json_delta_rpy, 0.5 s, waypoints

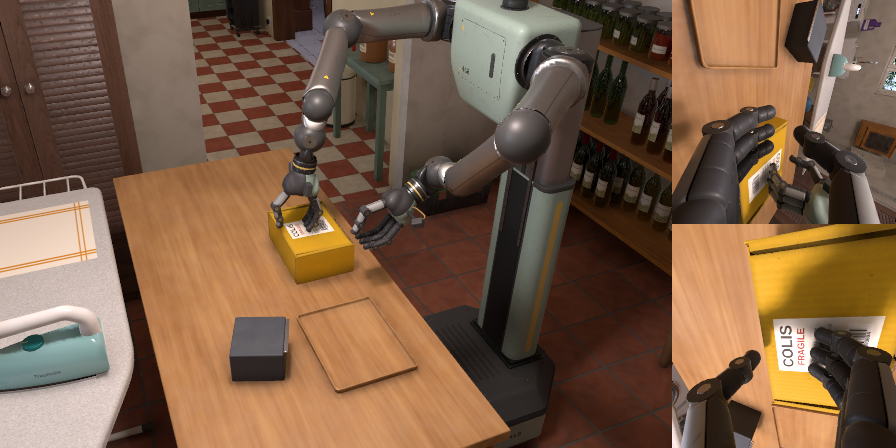R 643 6 112, 22 2 -98, -98 -1 -22, 56, tips 0 -36 145, 23 42 147, 0 38 147, -23 36 147. L 533 186 158, 84 1 -54, 54 1 84, 21, tips 0 20 145, 23 -18 147, 0 -18 146, -23 -18 147. Base. Camera 1057 1325 998, -31 -78 -54, -93 37 0

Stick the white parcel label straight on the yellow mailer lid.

{"right": {"position": {"x": 31.4, "y": 1.3, "z": -10.8}, "rotation": {"roll": 0.2, "pitch": -0.4, "yaw": -0.1}, "grip": 0.41, "thumb": {"thumb_x": 0.0, "thumb_y": -0.1, "thumb_z": 0.0}, "index": {"index_x": 0.0, "index_y": -8.0, "index_z": -0.3}, "middle": {"middle_x": 0.0, "middle_y": -3.0, "middle_z": -0.8}, "ring": {"ring_x": 0.0, "ring_y": -1.1, "ring_z": -1.0}}, "left": {"position": {"x": 9.8, "y": 38.9, "z": 8.6}, "rotation": {"roll": 0.1, "pitch": -0.2, "yaw": 0.1}, "thumb": {"thumb_x": 0.0, "thumb_y": -0.2, "thumb_z": -0.4}, "index": {"index_x": 0.0, "index_y": -0.1, "index_z": 0.0}, "middle": {"middle_x": 0.0, "middle_y": -0.3, "middle_z": 0.0}, "ring": {"ring_x": 0.0, "ring_y": -0.1, "ring_z": -0.1}}, "base": {"forward": 0.0, "left": -0.1, "turn_left": 0.0}}
